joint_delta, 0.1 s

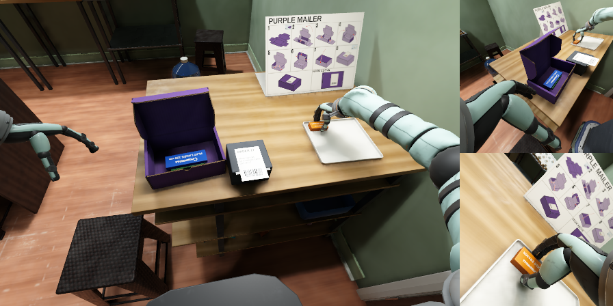R joints 51 59 -48 58 80 -49 27, 625 -452 848, 0 0 -100, 100 -7 0, 42, tips 13 12 104, 17 66 105, 4 67 105. L joints 76 91 -75 109 140 -59 29, 435 258 1024, -42 -39 -82, -88 40 26, 81, tips 13 10 103, 18 -89 104, 3 -90 106. Torso joints 266. Base. Head -10 46. Camera 125 -14 1386, 61 -12 -79, -17 -99 2

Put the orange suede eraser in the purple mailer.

R487512500527489503520499t500500500i500500500m499500500 L500500500501500500500500t500500500i500500500m500500500 B500500500
